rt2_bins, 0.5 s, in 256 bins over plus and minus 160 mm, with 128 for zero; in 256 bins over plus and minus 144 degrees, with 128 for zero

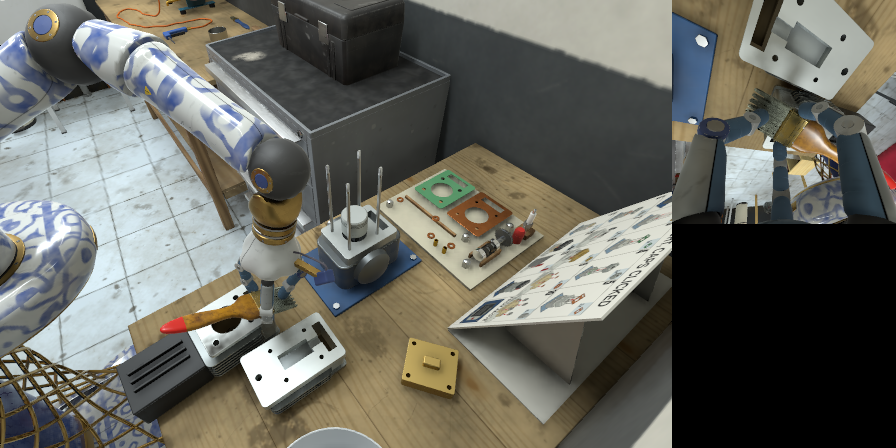R 449 -312 104, -25 3 -97, -97 5 25, 45, tips 0 -28 147, 30 10 149, -30 11 148. Base. Camera 384 -653 622, 35 58 -73, 83 -56 -4

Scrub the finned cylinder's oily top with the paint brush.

0 76 129 128 128 128 128 201 128 128 128 128 128 128 128 128 128 128 128 128
